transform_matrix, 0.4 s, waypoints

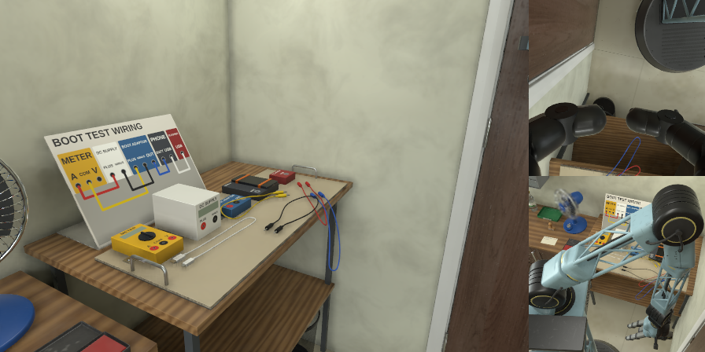R 36 -411 347, -2 -2 -100, 12 99 -2, 17, tips 0 -22 157, 30 121 160, 0 19 160, -30 121 160. Base. Camera 449 605 452, 24 -92 -32, -97 -26 0
matrix: -0.992 0.125 -0.022 0.036 0.125 0.992 -0.018 -0.411 0.020 -0.020 -1.000 0.347; gripper: 0.017; thumb: 0.000 -0.022 0.157; index: 0.030 0.121 0.160; middle: 0.000 0.019 0.160; ring: -0.030 0.121 0.160
base: 0.000 0.000 0.000

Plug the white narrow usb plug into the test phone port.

matrix: -0.849 0.524 -0.072 0.154 0.528 0.846 -0.070 -0.451 0.024 -0.097 -0.995 0.369; gripper: 0.018; thumb: 0.000 -0.021 0.157; index: 0.030 0.125 0.156; ring: -0.030 0.125 0.156
